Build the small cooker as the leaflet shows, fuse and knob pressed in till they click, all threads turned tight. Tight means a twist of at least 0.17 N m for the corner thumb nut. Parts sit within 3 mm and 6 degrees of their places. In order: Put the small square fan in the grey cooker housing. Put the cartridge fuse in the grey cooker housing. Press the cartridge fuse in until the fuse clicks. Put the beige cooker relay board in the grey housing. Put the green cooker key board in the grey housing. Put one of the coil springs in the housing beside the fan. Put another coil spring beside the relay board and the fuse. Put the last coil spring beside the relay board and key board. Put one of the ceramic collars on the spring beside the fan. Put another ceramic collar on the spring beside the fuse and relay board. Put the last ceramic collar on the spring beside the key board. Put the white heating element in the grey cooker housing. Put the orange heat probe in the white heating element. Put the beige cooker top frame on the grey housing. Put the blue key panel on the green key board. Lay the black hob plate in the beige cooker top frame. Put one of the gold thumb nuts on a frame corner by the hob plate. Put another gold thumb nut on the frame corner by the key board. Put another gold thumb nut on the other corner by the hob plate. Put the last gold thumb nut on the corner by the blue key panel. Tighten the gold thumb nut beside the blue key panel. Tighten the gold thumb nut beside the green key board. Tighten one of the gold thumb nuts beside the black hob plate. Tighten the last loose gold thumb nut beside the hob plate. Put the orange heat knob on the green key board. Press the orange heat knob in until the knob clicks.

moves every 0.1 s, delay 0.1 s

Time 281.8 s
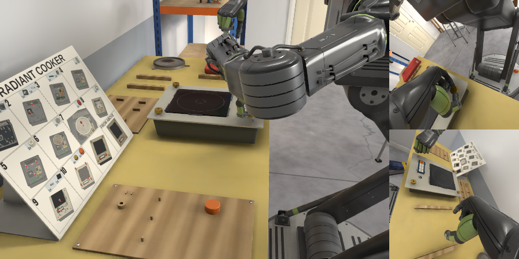C528 R536578570500600501431501428032t515514625i515579626m506544575r490540567l478539560e623535606 L539605462499600499429499430008t518469607i518439608m507455563r490458556l478458551e530548373

L504506506
hold
hold
hold
hold
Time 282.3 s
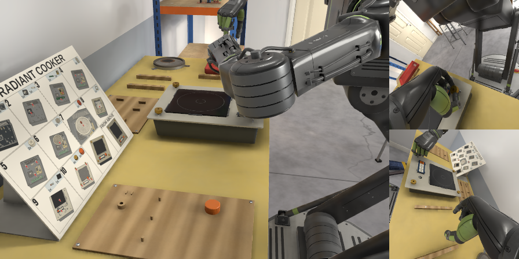C528 R536577570500600501431501428032t515514625i515579626m506544575r490540567l478539560e623535606 L540607465500600500426500432008t518469607i518439608m507455563r490458556l478458551e527551377

Lt498497498r500499499
L501499498
hold
L501500498
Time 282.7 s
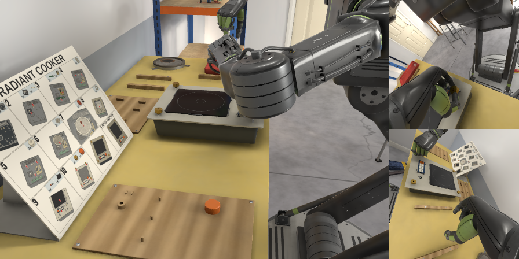C528 R536578570500600501431501428032t515514625i515579626m506544575r490540567l478539560e623535606 L541607465500600500426500432008t517469607i518438608m507455563r490457556l478458551e527551377

hold
hold
hold
L501502498502501500500
L502504498503501500500
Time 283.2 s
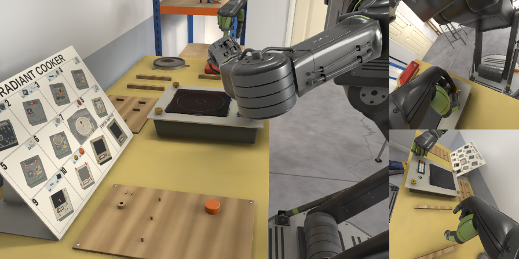C528 R536578570500600501431501428032t515514625i515579626m506544575r490540567l478539560e623535606 L541607465500600500426500433008t517469607i518438608m507455563r490457556l478458551e528551377

L502506498503500500500
L502507498
hold
L500501499
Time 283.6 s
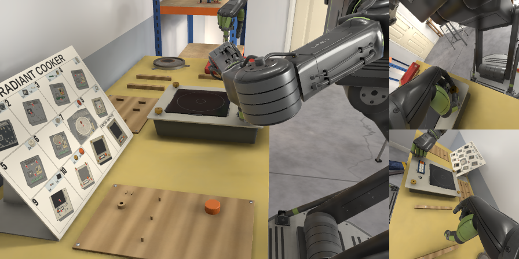C528 R536577570500600501431501428032t515514625i515579626m506544575r490540567l478539560e623535606 L541610464500600504426502433008t517469607i518438609m507455563r490457556l478458551e529552375

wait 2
Lt501498499i501504498
Lt501500500i500501500
Lt500502500i500498500
Lt499505501i499496500
Lt499508501i499492499m500501503r500501502l500501501
Lt500506500i499493499m500501507r500503503l501503503
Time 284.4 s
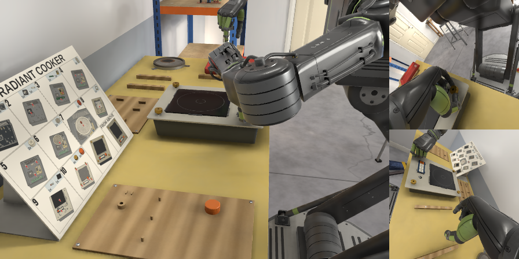C528 R536578570500600501431501428032t515514625i515579626m506544575r490540567l478539560e623535606 L541610464500600504426502433011t517471607i518436609m507455563r490457556l478458551e529553375

Lt500502499i499496499m500502507r500502506l500502505
Lm500501507r500501504
Li500501500m500500505r500500503l500500502
Lr500500502l501500502
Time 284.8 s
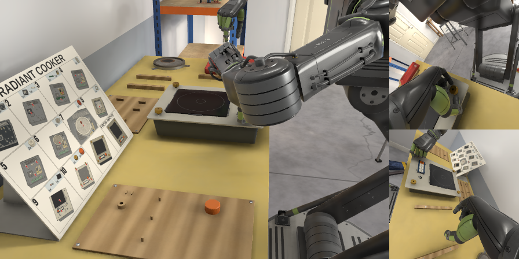C528 R536578570500600501431501428032t515514625i515579626m506544575r490540567l478539560e623535606 L541610464500600504426502433018t516476607i517430608m507457570r490460561l478461555e529553375

L501494499r500500502
L501484499m500500501r500500502
L500477500r500500502l500500502e497487500
L500477500r500500502
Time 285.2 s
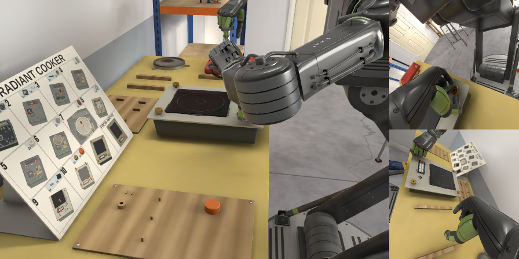C528 R536578570500600501431501428032t515514625i515579626m506544575r490540567l478539560e623535606 L541607464500600504426502433018t516476606i517431608m507457574r490459563l479461557e529552375

L501483499r500500502l500500502
hold
hold
hold
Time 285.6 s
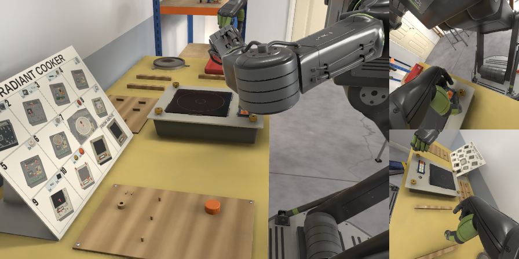C528 R536577570500600501431501428032t515514625i515579626m506544575r490540567l478539560e623536606 L541600465499600504426502433017t516476606i517431608m507457574r490460565l479461559e528548375

hold
Ri500501500
Rt500497500i500504500
Rt500489501i500513501
Rt500483500i500521499
Rt500480499i500520498
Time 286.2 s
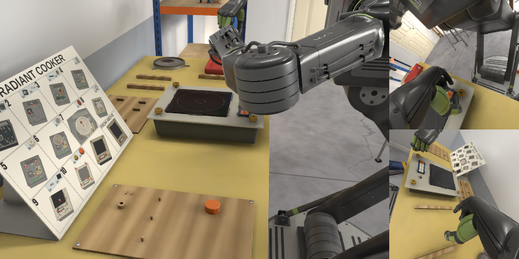C528 R536577570500600501431501428037t515511625i515584626m506544575r490540567l478539560e623536606 L541601465500600504426502433017t516476606i517431608m507457574r490460566l479461560e528548375

Rt500484498i500513497
Rt500489498i500506498
hold
hold
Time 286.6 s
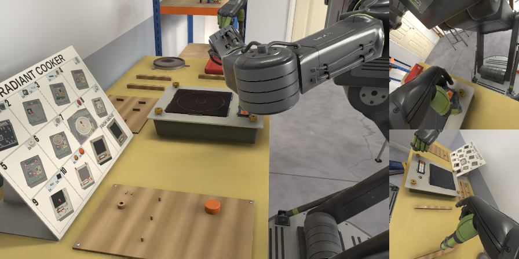C528 R536578570500600501431501428069t515490624i515604624m506544575r490540567l478539560e623536606 L541601465500600504426502433017t516476606i517431608m507457574r490460566l479461560e528548375

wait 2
B499500500
B492499500
B480498500
L503498499500500500500 B465496500
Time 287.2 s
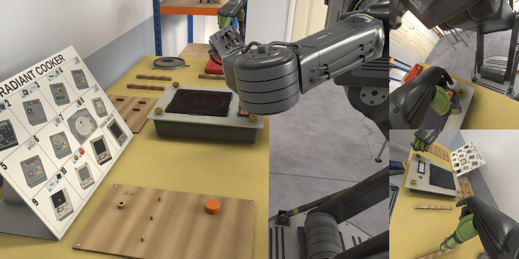C528 R537578570500600501431501428071t515488623i515605623m506544575r490540567l478539560e624536606 L541601464500600504426502433017t516476606i517431608m507457574r490460566l479461560e529548375

B453495500
B445494500
B441494500
B442494500
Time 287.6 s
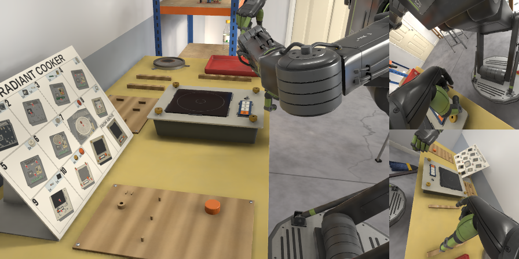C528 R556577568500600501431501428071t515488623i515605623m506544575r490540567l478539560e644535604 L561600463500600503426502433017t516476606i517431608m507457574r490460566l479461560e548548373

B447494500
L498500499 B456495500
B468497500
B482498500
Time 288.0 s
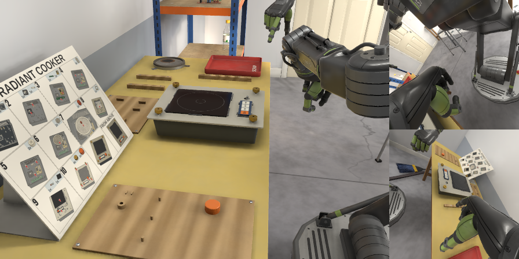C528 R580577566499600501431500428071t515488623i515605623m506544575r490540567l478539560e666536602 L584600461500600504426502433017t516476606i517431608m507457574r490460566l479461560e571548371

hold
hold
hold
hold
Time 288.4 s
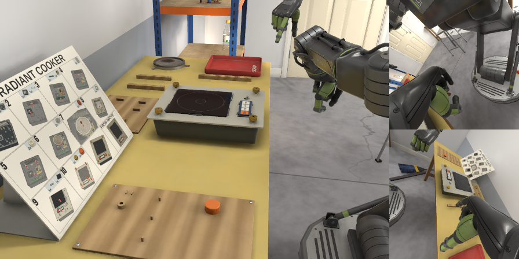C528 R584578565500600501431501428071t515488623i515605623m506544575r490540567l478539560e670536602 L588600460500600503426502433017t516476606i517431608m507457574r490460566l479461560e576548371

hold
hold
hold
hold
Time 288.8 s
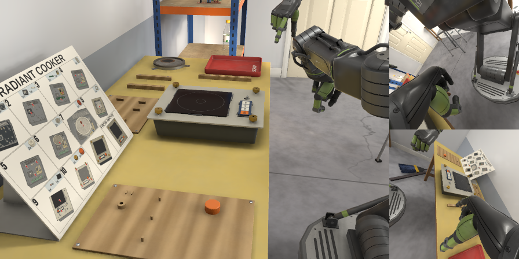C528 R584577565500600501431501428071t515488623i515605623m506544575r490540567l478539560e670536602 L588600460500600503426502433017t516476606i517431608m507457574r490460566l479461560e575548371

hold
hold
hold
R499495496500497500500t500502501i500497502 L496494500500494500500t500502500i500497500
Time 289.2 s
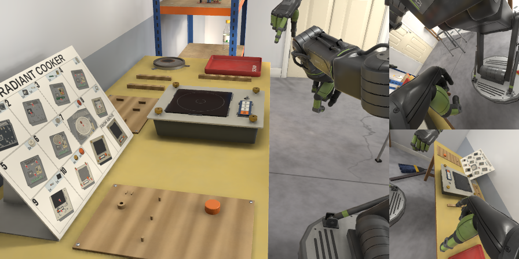C528 R583578565500600501431501428071t515488623i515605623m506544575r490540567l478539560e670536602 L588600460500600503426502433017t516476606i517431608m507457574r490460566l479461560e576548371

R497492492500492500500t500511501i500482498 L489489500500487500500t500503500
R493497486500486500500t500511501i500482496 L481492501500479500500
R489505482500482500500t500513501i500486493 L475499502500472500500
R487510478501478500500i501488485 L472502503500468499500
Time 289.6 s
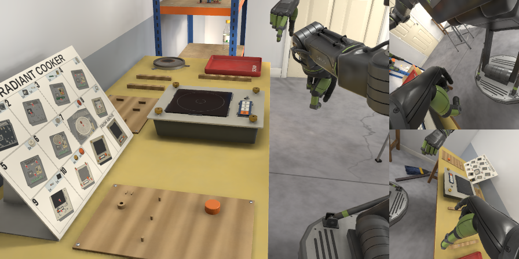C528 R582576563500600501440500420056t515495624i515589623m506544575r490540567l478539560e665536602 L584598461500600503439502421021t516478606i517428608m507457574r490460566l479461560e577546368

R486512476501475500500i501489488 L471502502500467499500
R486512476500474500500t500501497i501490491 L471502502500466500500e505494493
R486512476500475500500t500505493i500498497 L472501503500466500500
R486512475500475500500t501510486i501497499 L474501503500466500500
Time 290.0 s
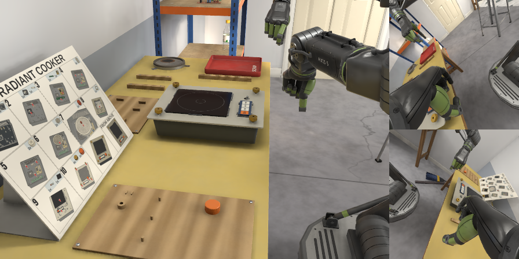C528 R576581553500600501471501404041t515504625i516575608m506544575r490540567l478539560e649539601 L571599462500600502484502401022t516479606i517428608m507457574r490460566l479461560e580545365

R487513475500474500500t500511484 L475502502500466500500
R487512476500474500500t500510487i500498500e459508484 L477502501500466500500
R486512476500475500500t500503498e459506481 L479501501500466500500
R486512476500475500500i500496499m500500499r500500499l500500499e459505478 L481501501500465500500
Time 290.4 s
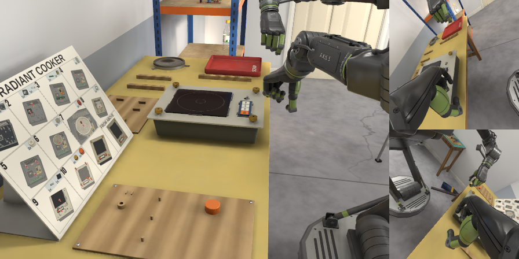C528 R569587543500600501510501400027t516516608i517572607m506544575r490540567l478539560e631543595 L559600464499600501534501406022t516479606i517428608m507457574r490460566l479461560e579545365

R486512476500475500500t501503499i500500501m500500499l501500500 L482501500500465500500
R486512476501474501500t500504496i500497499l500500499 L483502500500466500500
R486512476501474501500t501509495i501494498m500500497r500500497l500500498 L485501500500466500500
R486512476500475500500t500501499i500502500m500500501r499500500l500500501 L487502499500466499500e487507523
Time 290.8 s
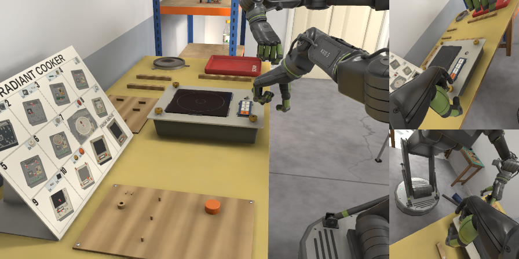C528 R562593533500600501547501412022t516520607i517571608m506544574r490540566l479539559e613546585 L551601464499600501576501435022t516479606i517428608m507457574r490460566l479461560e576549370

R487513476500475500500r500500501l500500501 L488501498500465499500
R487512476500475500500m500500502r500500502 L489502498499465500500
R487512477500475500500 L490502498499466500500
R488511480500478501500 L491502498500469500500
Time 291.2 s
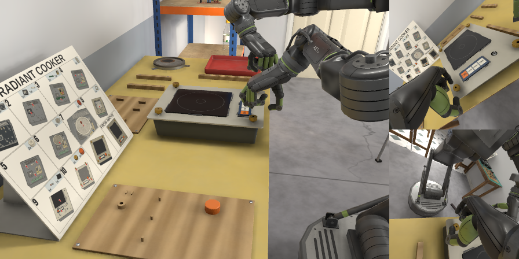C528 R556599522500600501576500435021t516522606i517572607m506543574r490540566l478539560e599549570 L545602463500600501598500481022t516479606i517428608m507457574r490460566l479461560e571553381

R491510483501482501500e483500469 L492502499500472500500
R495510489501489501500e489500479 L495506499500479500500
R498511495500494500500e494502487 L497510499500486500500
R500507499 L499507500
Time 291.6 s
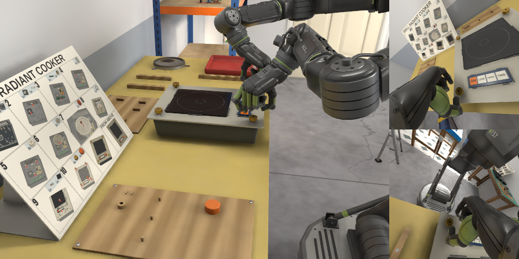C528 R551604515500600501591501458022t516521606i517573608m506543574r490540566l478539560e591549557 L542604463500600501598499521022t516479606i517428608m507457574r490460566l479461560e568557391

hold
R501499500 L501499500499500500500
R501499500
hold
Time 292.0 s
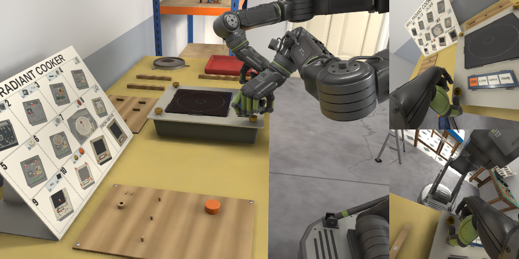C528 R551606515500600501591500460022t516521606i517573608m506543574r490540566l478539560e591550556 L541606463500600501596499527022t516479606i517428608m507457574r490460566l479461560e568559392

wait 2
L501499501
hold
L501499501
hold
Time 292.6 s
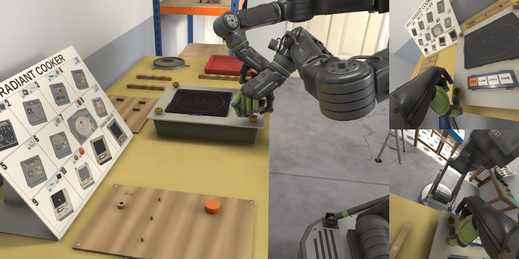C528 R551606515500600501591500459022t516521606i517573608m506543574r490540566l478539560e591550556 L541606463500600500596500527022t516479606i517428608m507457574r490460566l479461560e568559393

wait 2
R501503500 L502503501
R501508500 L502506501
R501510500 L502508501500499501500e500501502
R501508501500500501500 L502507501
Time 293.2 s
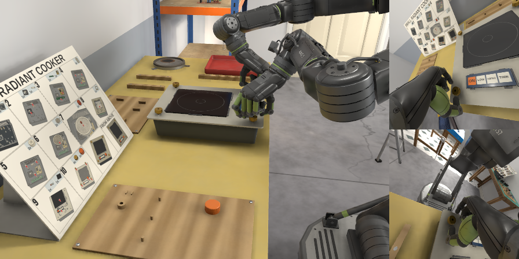C528 R551608515500600501591500459022t516521606i517573608m506543574r490540566l478539560e591551555 L541608463500600500596500527022t516479606i517428608m507457574r490460566l479461560e568560393

R501504501
L501501500499500500500
hold
hold
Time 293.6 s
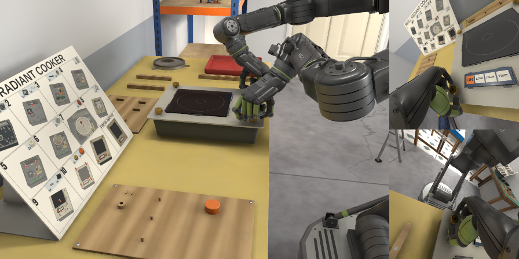C528 R551610515499600501591501459022t516521606i517573608m506543574r490540566l478539560e591552555 L542610463500600500596500528022t516479606i517428608m507457574r490460566l479461560e568560394

Rt501505500i500495500 Lt500495500i500505500
hold
Lt501496500i501505500
Ri500495500 Lt501498500i501505500
Rt500501500i501495500 Li501505500
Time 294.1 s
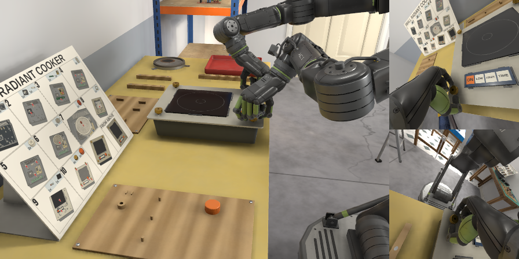C528 R551610515499600501591501459015t517526606i517568608m506543574r490540566l478539560e591552555 L542610463500600500596500528015t517474606i517432608m507457574r490460566l479461560e568560394

Rt500502500i501495500 Lt500498500i500505500
Rt500503500i500495500 Lt500497500i500505500
Rt500504500i500495500 Lt500496500i499500500
Ri500501500 L502499500t500496500i500499500
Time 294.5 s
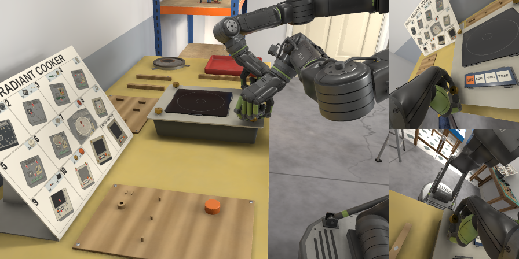C528 R551610515499600501591501459010t517528606i518563608m506543574r490540566l478539560e591552555 L541610463500600500596500528010t517472607i518437608m507457574r490460566l479461560e568560394

R501500500t500503500 Lt500500499i500503499
Rt500500499i500497498 Lt500498498i501506497m500500498r500500499l500500499
Rt501502499i501493498m500500498r500500498l501500498 Lt500497498i501508497m500500497r500500497l501500497
Rt501504497i501491497m500500497r500500497 Lm500500497
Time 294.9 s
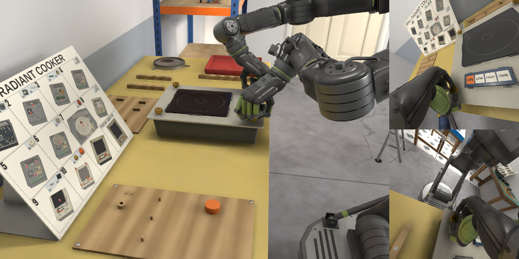C528 R551610515499600501591501459008t517530607i518564608m506543574r490540566l478539560e591552555 L542610463500600500596500528009t517471606i518437608m507457574r490460566l478461559e568560394

Ri501493498m500500497l501500497 Li501507497m500500497r500500497
R501499500500501500500t500506498m500500497r500500497 L501499500500501500500t500496498m500500497r500500497l501499497
R500498500500507500500i501493497m500500497r500500497l501500497 L501499500500508500500m500500497
R500499500500516500500m500500497r500500497 L501499500500516500500t500497498i501506497m500500497r500500497
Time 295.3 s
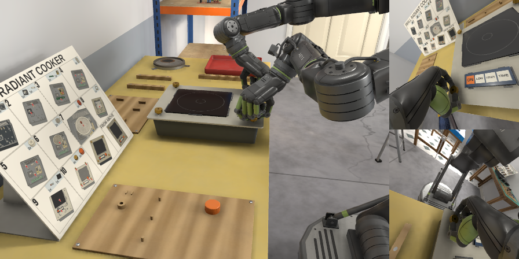C528 R551610515499600501591501459007t518531606i518562608m506543571r490540563l479539557e591552555 L541610463500600500596500527008t517470606i518438608m507457569r490460562l479461556e568560394

R500499500499526500500m500500497r500500497l500500498 L501499500500525500500t500500499i501504498m500500497r500500497l500500498
R500499501499533500500m500500497r500500497l500500498 L501499501500533500500r499499498
R500499501500536500500e518504528 L501499501500536500500m500499499l499499499e510487470
R500499501500536500500t500505498m500500497r500501498l500501498 L501499501501537499500
